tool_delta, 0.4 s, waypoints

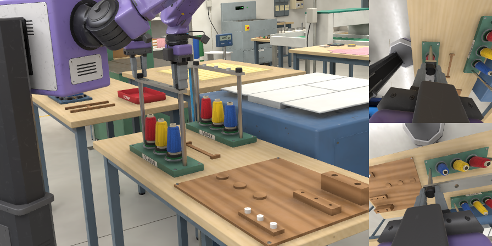R -28 254 1477, 0 100 0, -47 0 88, 24. L -179 254 1748, 0 100 0, 94 0 35, 25. Base. Camera 534, -1 25 97, 100 6 0

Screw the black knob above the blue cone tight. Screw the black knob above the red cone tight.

R500501500500500601476 L500500500500500600475 B500500500
